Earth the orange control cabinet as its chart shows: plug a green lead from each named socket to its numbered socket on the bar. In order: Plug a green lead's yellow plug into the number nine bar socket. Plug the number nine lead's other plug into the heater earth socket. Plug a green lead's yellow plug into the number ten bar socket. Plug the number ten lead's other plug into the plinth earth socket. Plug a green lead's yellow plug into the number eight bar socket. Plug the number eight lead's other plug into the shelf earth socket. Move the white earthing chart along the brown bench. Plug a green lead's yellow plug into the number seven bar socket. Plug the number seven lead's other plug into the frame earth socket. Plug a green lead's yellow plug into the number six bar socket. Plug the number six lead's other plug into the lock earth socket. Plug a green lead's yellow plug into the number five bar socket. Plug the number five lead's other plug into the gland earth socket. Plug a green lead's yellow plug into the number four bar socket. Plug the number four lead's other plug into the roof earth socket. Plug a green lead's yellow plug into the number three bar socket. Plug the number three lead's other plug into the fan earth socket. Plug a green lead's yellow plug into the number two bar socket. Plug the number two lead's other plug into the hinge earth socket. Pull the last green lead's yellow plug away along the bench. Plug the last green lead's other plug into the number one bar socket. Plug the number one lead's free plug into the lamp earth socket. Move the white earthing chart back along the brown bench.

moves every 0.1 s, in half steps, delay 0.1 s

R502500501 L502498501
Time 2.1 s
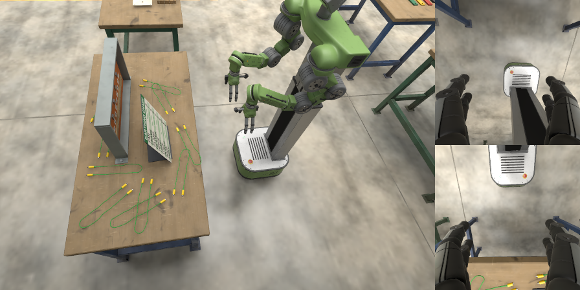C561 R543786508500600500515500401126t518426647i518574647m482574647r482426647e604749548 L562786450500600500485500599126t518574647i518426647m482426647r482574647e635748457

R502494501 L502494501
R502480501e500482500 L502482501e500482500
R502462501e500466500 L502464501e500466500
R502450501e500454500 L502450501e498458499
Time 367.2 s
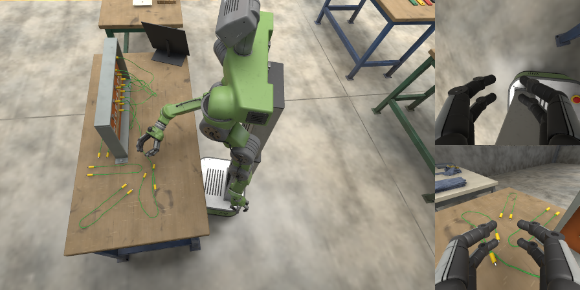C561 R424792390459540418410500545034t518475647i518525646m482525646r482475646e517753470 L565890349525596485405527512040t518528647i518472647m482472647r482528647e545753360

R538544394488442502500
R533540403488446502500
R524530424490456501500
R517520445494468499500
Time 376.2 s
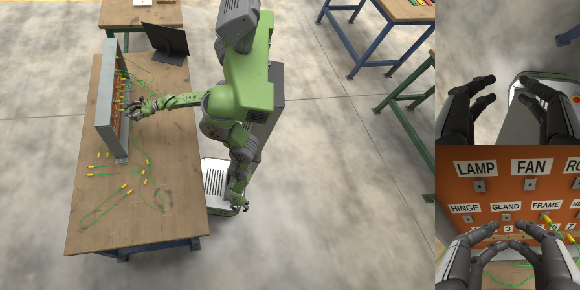C561 R396774449405531489489500599031t518476646i518523647m482521646r482480646e529749474 L565890349525596485405527512040t518528647i518472647m482472647r482528647e543753361

R531500506m500508501
R539500507r500497500
R541500507
R539502507
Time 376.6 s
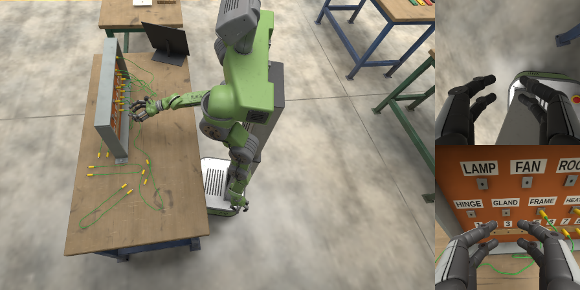C561 R404774450405531489489500599033t518475646i518525647m482525647r482475647e537749476 L565890349525596485405527512040t518528647i518472647m482472647r482528647e543753361

R531502506
R519500504
R508500501
hold
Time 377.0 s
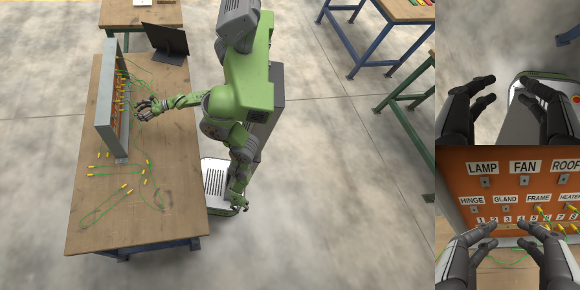C561 R408774451405531489489500599033t518475646i518525647m482525647r482475646e541748478 L565890349525596485405527512040t518528647i518472647m482472647r482528647e543753361

hold
hold
hold
R505510475502492498500
R511522444501482494500
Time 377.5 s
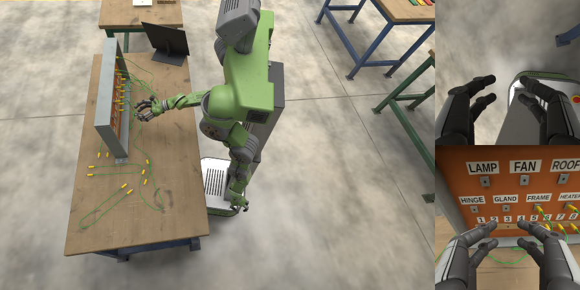C561 R409775449406531488487500599034t518475646i518525647m482525647r482475646e541748478 L565890349525596485405527512040t518528647i518472647m482472647r482528647e543753361

R515532415501472492500
R520540394503464490500
R521540384504458487500
R520538380504452487500
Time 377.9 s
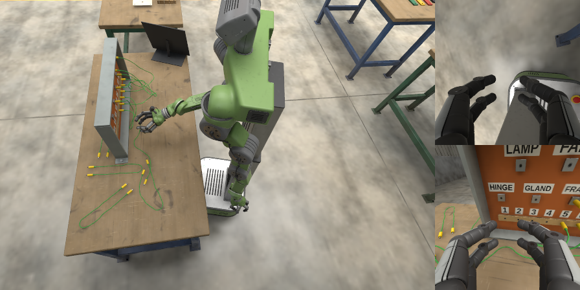C561 R413783427414538467464499593034t518475646i518525647m482525647r482475646e536747478 L565890349525596485405527512040t518528647i518472647m482472647r482528647e543753361

R521534384505450489500
R521532386503450492500
R523532384503446494500
R523532384501440496500
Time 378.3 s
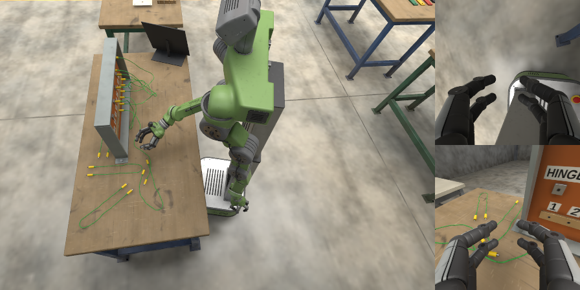C561 R418791402433545441434500575034t518475646i518525647m482525647r482475646e527751474 L565890349525596485405527512040t518528647i518472647m482472647r482528647e543753361

R520532392498440500500
R515534401494442503500
R510536410489448506500
R505536421483454506500
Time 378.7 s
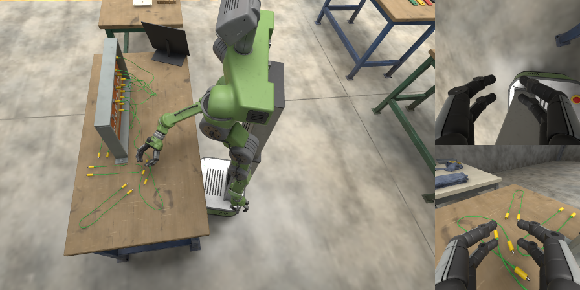C561 R422798380461541418410500543034t518475646i518525647m482525647r482475646e513756467 L565890349525596485405527512040t518528647i518472647m482472647r482528647e543753361

R502534439483466506500
R497524460484478504500
R497514480492488503500
hold
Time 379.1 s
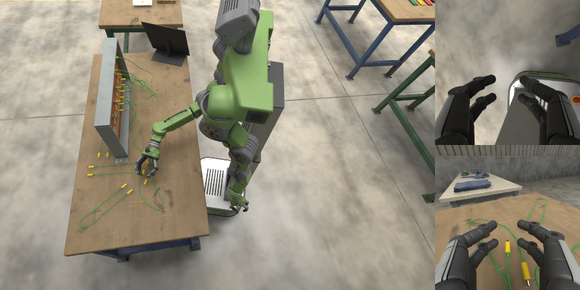C561 R422804370475531408404500526034t518475646i518525647m482525647r482475646e502757461 L565890349525596485405527512040t518528647i518472647m482472647r482528647e543753361

hold
hold
hold
hold
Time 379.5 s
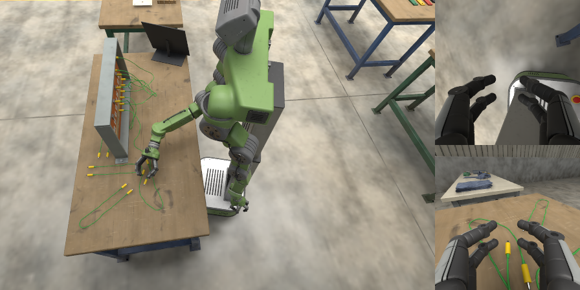C561 R422804370475532408403499526034t518475646i518525647m482525647r482475646e502757461 L565890349525596485405527512040t518528647i518472647m482472647r482528647e543753361

R500512500498492498500t500505500i500495500m500495500r500505500
R500524502498484498500
R497532504500482500500t500505500i500495500m500495500r500505500
R499538504500482500500t500503499i500494498m500494498r500505498
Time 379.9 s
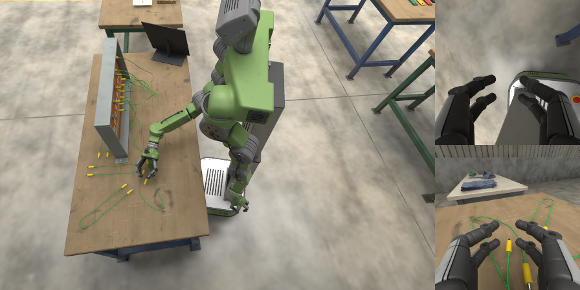C561 R422809370485531406401500516023t518481646i518520647m482520647r482480646e495756459 L565890349525596485405527512040t518528647i518472647m482472647r482528647e543753361

R498536502500486500500t500510497i500485495m500484495r500515495
R500530502500492500500t500502499i500497499m500497499r500502499
R502522502500496500500t500497501i500504502m500504502r500496502
R502514502r500493503
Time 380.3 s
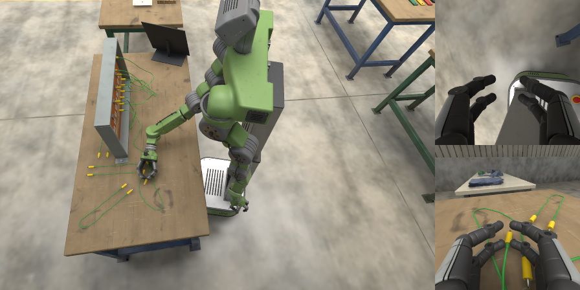C561 R422815370490530405401500510014t518484645i518514645m482514645r482485645e488754456 L565890349525596485405527512040t518528647i518472647m482472647r482528647e543753361

R500508502m500506502
hold
Ri500501500
R503504504500500498500
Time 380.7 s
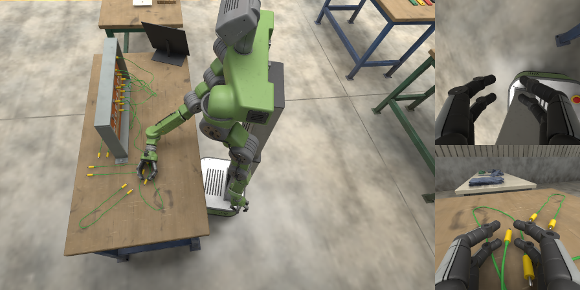C561 R422815370490530405401500510021t518481646i518518647m482520647r482481646e486754456 L565890349525596485405527512040t518528647i518472647m482472647r482528647e543753361

hold
hold
R504502501
hold
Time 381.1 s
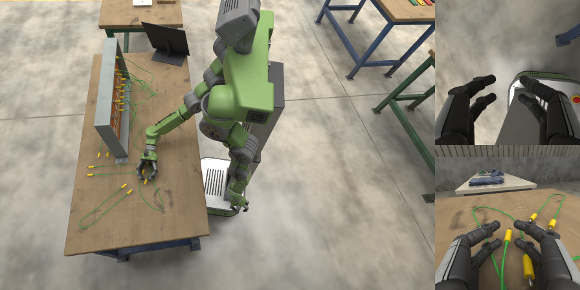C561 R422815370491530405400500510022t518481646i518519647m482520647r482481646e486754456 L565890349525596485405527512040t518528647i518472647m482472647r482528647e543753361

hold
R502500502
Rm500499500
hold
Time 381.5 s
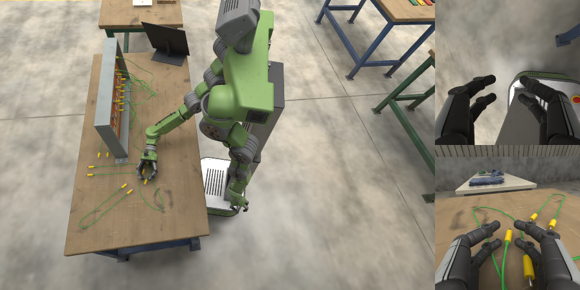C561 R422815370491530405400500510022t518481646i518519647m482520647r482481646e487754456 L565890349525596485405527512040t518528647i518472647m482472647r482528647e543753361

hold
Rm500501500r500509501
Rm500497499r500517493
Rm500484495r500517493
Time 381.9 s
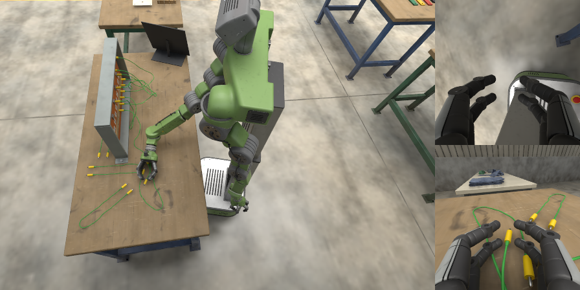C561 R422815370491530405400500510022t518481646i518519647m482519646r482493643e487754456 L565890349525596485405527512040t518528647i518472647m482472647r482528647e543753361

Rr500516492
Rm500487496r500515491
hold
hold
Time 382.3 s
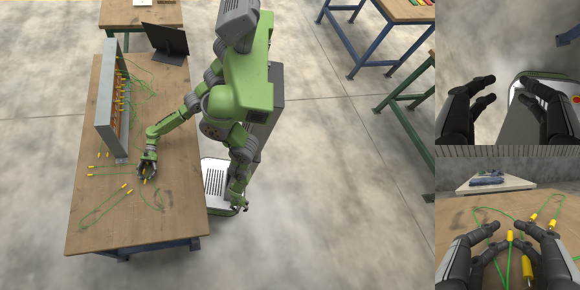C561 R422815370491530405400500510022t518481646i518519647m482517646r482496642e487754456 L565890349525596485405527512040t518528647i518472647m482472647r482528647e543753361

Rm500487495r500513492
hold
hold
Rm500503500r500482506
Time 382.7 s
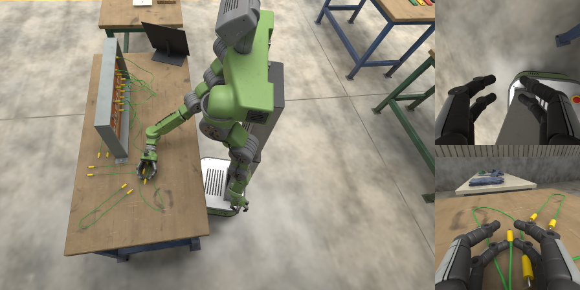C561 R422815370491530405400500510022t518481646i518519647m482517646r482496642e487754456 L565890349525596485405527512040t518528647i518472647m482472647r482528647e543753361

Rr500479506
R498500502m500504500r500477506
R492500503r500494501
R492500503r500503499
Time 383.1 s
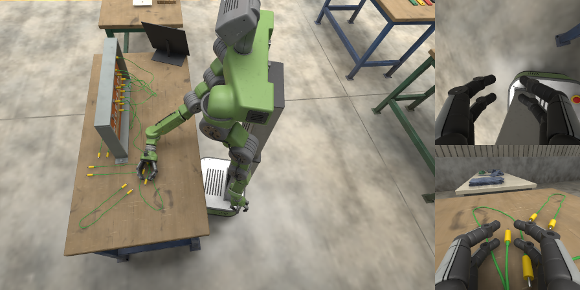C561 R421815370491530405400500510022t518481646i518519647m482519646r482475648e486753456 L565890349525596485405527512040t518528647i518472647m482472647r482528647e543753361

Rm500502501
R500498502
Rm500501501r500503500
Rr500502500
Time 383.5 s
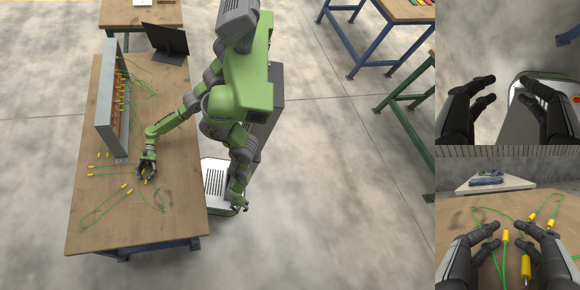C561 R421815370491531405401500510022t518481646i518519647m482521647r482480646e485753455 L565890349525596485405527512040t518528647i518472647m482472647r482528647e543753361

Rm500501500r500514497
Rm500491499r500517493
Rm500483494r500516493
Rm500483494r500515492
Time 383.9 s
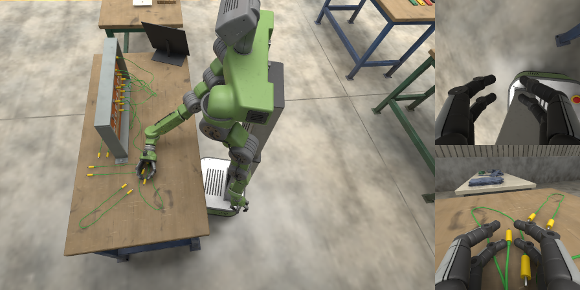C561 R421815370491530405401500510022t518481646i518519647m482514646r482495641e485753455 L565890349525596485405527512040t518528647i518472647m482472647r482528647e543753361

Rm500484493r500515491
Rm500484492r500515491
hold
hold
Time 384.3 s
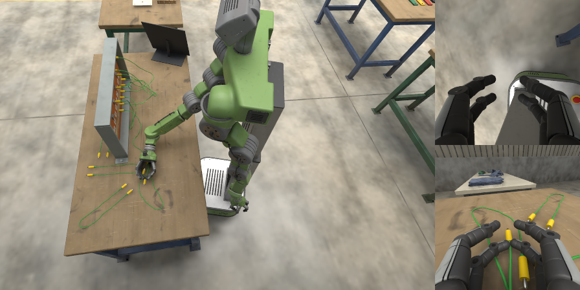C561 R421815370491530405401500510022t518481646i518519647m482512645r482497641e485753455 L565890349525596485405527512040t518528647i518472647m482472647r482528647e543753361

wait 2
Rt500495500i500505500m500514502r500476506
Rt500494500i500506500m500518502r500470507
Rm500520502r500467506
Rm500514501r500490501
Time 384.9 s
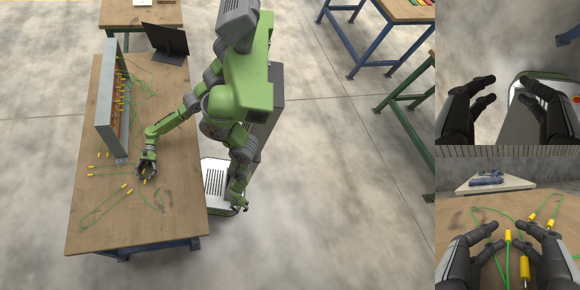C561 R421815370491531405401500510031t518476646i518523647m482523646r482475647e485753455 L565890349525596485405527512040t518528647i518472647m482472647r482528647e543753361

R500494502m500508501r500503499
R500484502r500507499
R502474502m500500501r500505500
R506466501m500494500
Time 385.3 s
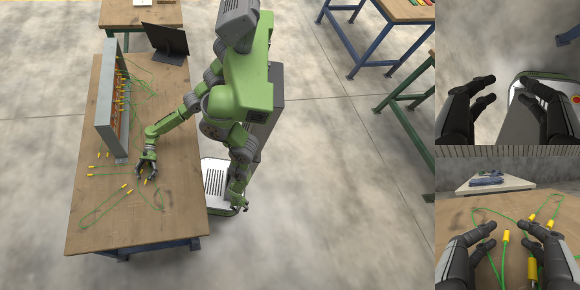C561 R421813370491531405401500510034t518475646i518525647m482533647r482473646e487754456 L565890349525596485405527512040t518528647i518472647m482472647r482528647e543753361

R508464501m500492499
R508466501
R506476501
hold
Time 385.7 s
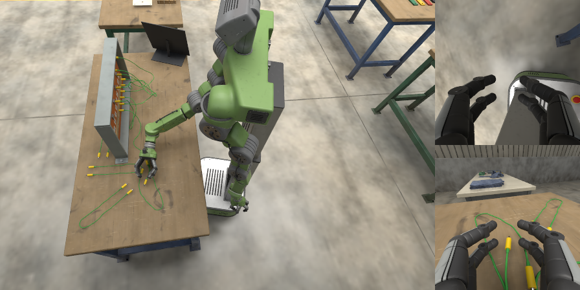C561 R422806370490531405401500510034t518475646i518525647m482526647r482475647e492755458 L565890349525596485405527512040t518528647i518472647m482472647r482528647e543753361

Rm500499500
hold
hold
R502496498506504499500
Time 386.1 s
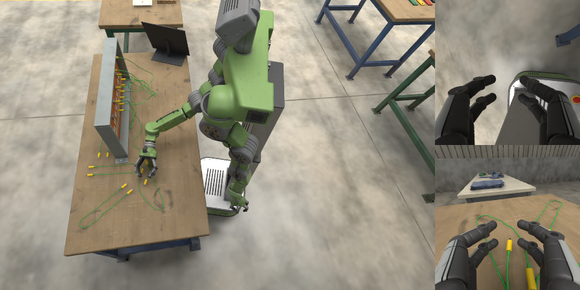C561 R422806370491530405401500510034t518475646i518525647m482525646r482475647e492755458 L565890349525596485405527512040t518528647i518472647m482472647r482528647e543753361

R501494496510510499500
R501488496516518498500
R501486496520524497500
R499486496518522498500
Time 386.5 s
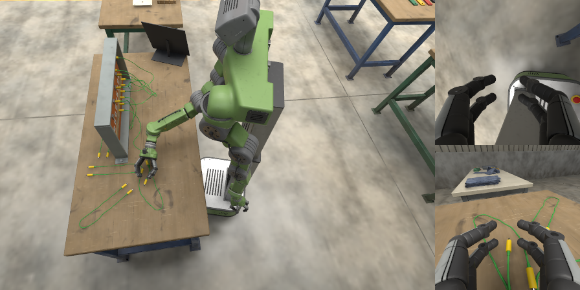C561 R422805369483539410402501519034t518475646i518525647m482525646r482475647e499755459 L565890349525596485405527512040t518528647i518472647m482472647r482528647e543753361

R500490500514516498500
R500494502508508499500
hold
hold
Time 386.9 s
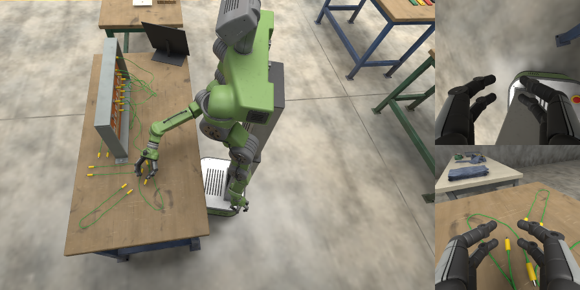C561 R422803369475547416404500529034t518475646i518525647m482525646r482475647e502754460 L565890349525596485405527512040t518528647i518472647m482472647r482528647e543753361

hold
R498512502t500502500i500497500m500498500r500503500
R498526502t500504500i500495500m500495500r500505500
R498534502i500495500r500505500
